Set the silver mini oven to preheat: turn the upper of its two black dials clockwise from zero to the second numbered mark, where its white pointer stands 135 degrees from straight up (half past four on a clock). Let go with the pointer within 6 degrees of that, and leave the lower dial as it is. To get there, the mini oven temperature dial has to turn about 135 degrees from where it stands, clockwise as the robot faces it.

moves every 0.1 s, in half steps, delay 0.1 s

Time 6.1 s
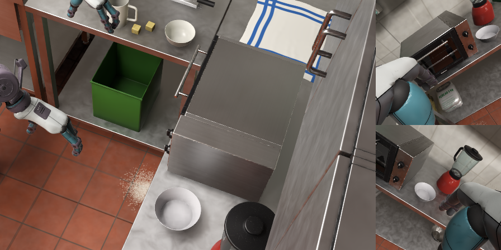C556 R443847458500600500595500467119t521486652i530630654m506630655e342840394 L457846572500600499405501532119t521514652i530370654m506370654e378800683

hold
R507504505501502497500t500503501i500497501m500496500
R522512516504506491500t500507501i500493501m500493500
R540522529508512485500t500510501i500490501m500490500
R554530540511518478500t500511500i500490500m500489500
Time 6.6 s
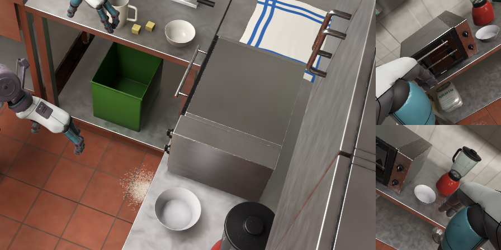C556 R446848460504600502593497464113t521491653i530624655m506625654e343841394 L457846572500600499405501532119t521514652i530370654m506370654e378800683

R568536548515522472500t500510500i500490500m500489500
R576540555517526467500t500510500i500490500m500489500
R579542558517528462500t500511500i500489500m500489500
R579544558517530460500t500511500i500490500m500489500e557524523
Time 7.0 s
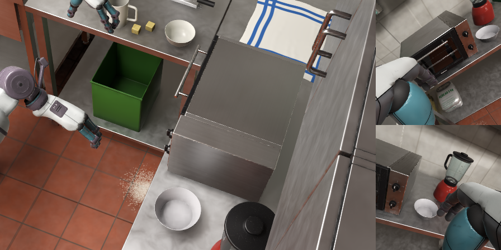C556 R461856471526596510584483448087t521504653i530611655m506611654e352845396 L457846572500600500405501532119t521514652i530370654m506370654e378800683

R576544555519530459500t500512500i500490500m500489500
R572540553519530459500t500499500i500501500m500499500
R570540549519532459500t500507500i500496500m500498500
R569538546519532459500t500499500i500498500m500498500
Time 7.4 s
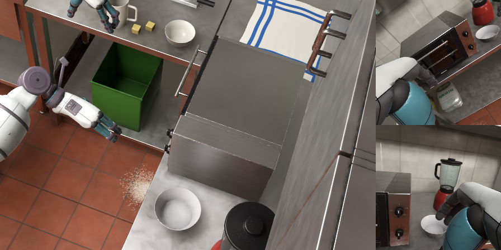C556 R479864482555583513563470428069t521513653i530603655m506602655e365851402 L457846572500600500405501532119t521514652i530370654m506370654e378800683

R564536541520532460500t500504500m500495500
R560534539518532461500t500504500i500495500m500495500e573532555
R557532536517532460500t500510499i500494499m500498499e570510561
R553528533517532460500t501520497i500487498m500495498e563488566 Le500502500
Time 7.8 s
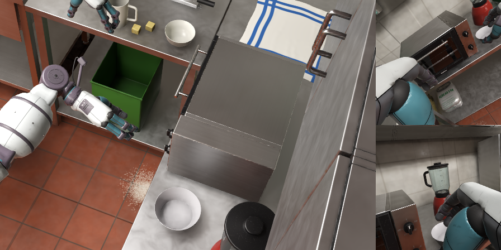C556 R493870491578562508535468412060t521518653i530598655m506597655e381859412 L457846572500600500405501532119t521514652i530370654m506370654e378800683

R549526529517532460500t500499500i500499500m500499500e561478570
R547518525519532459500t500495501i500503501e561472579
R541526519518532461500i500506501e563484582
R540518517518532461500e555480584
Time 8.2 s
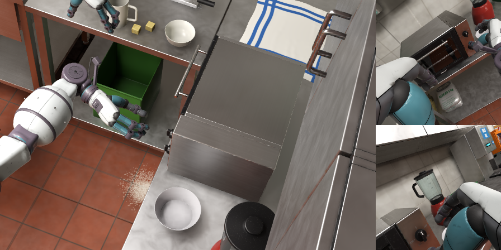C556 R504874496593536495505475403053t522522653i530595655m506596654e394856427 L457846572500600500405500532119t521514652i530370654m506370654e378800683

R536514513517530464500e550482584
R530512509516530465500t500499500e547484586
R523506506516526469500e538484577
R516506505514522475500e529488566
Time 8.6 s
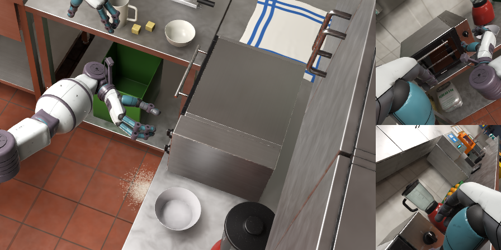C556 R511876498597511478479489403056t521520653i530596655m506596654e405852445 L457845572500600500405501532119t521514652i530370654m506370654e378800683

R512506501511518481500e520494548
R511500499506512486500e513494534
R506502499503508492500e509498522
Le500500500
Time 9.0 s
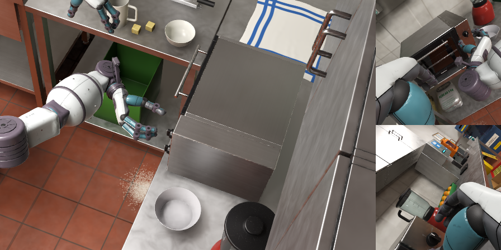C556 R514877498595500468468499405056t521520653i530596655m506596654e410850456 L457846573500600499405500532119t521514652i530370654m506370654e378800683

Re499494503
R499506498501500502500
hold
Rt500501500i500499500
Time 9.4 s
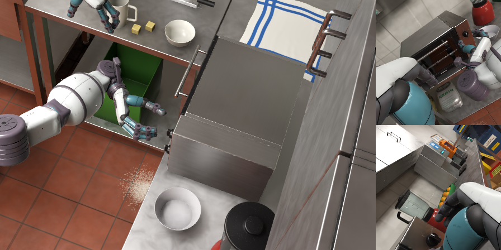C556 R514877497594500467467500406056t522520653i530596655m506596654e410850457 L457846572500600499405501532119t521514652i530370654m506370654e378801683

R501500497t500504500i500496500m500496500
R506504490t500505500i500495500m500495500e499490503
R514508484t500505500i500495500m500495500e499482507
R519508481t500505500i500495500m500495500e496472509
R521508480t500504500i500495500m500495500e497474513
